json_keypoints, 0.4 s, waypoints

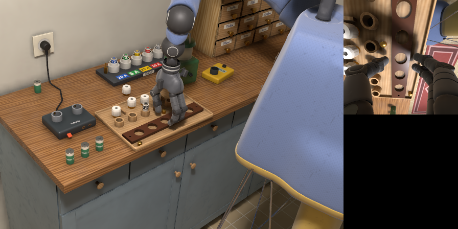R 467 96 908, 0 0 -100, -97 25 0, 61, tips 0 -43 177, 15 41 178, -15 42 178. Camera -201 1221 1817, 41 -71 -57, -83 -55 9
{"arm": {"points": [467.0, 95.5, 1028.0, 506.2, 85.4, 908.0, 427.6, 105.8, 908.1], "thumb": [0.0, -42.5, 176.7], "index": [15.2, 40.8, 178.1], "middle": [-15.2, 41.5, 178.5]}}

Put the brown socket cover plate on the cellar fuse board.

{"arm": {"points": [467.3, 95.5, 1008.6, 506.5, 85.9, 888.5, 427.8, 106.1, 888.7], "thumb": [0.0, -42.6, 176.6], "index": [15.2, 40.7, 178.0], "middle": [-15.2, 41.6, 178.4]}}
